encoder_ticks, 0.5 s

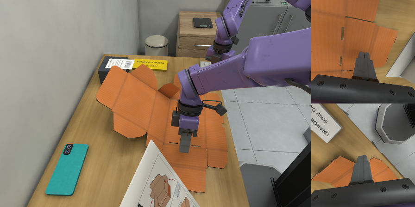R joints 112 57 55 129 -66 -82 29, 380 -188 64, -1 3 -100, -89 46 3, 0. L joints 121 17 37 100 -49 -75 86, 485 173 47, 0 31 -95, -2 95 31, 0. Torso joints 719. Base. Camera 514 539 566, 12 -72 -69, -99 -16 0
3323,2698,2678,3519,1300,1116,2382,0,3424,2236,2472,3191,1490,1196,3023,0,719,0,0,2048

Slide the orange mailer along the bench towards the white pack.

3324,2698,2678,3519,1300,1115,2382,0,3434,2273,2338,3218,1393,1168,3023,0,718,0,0,2048
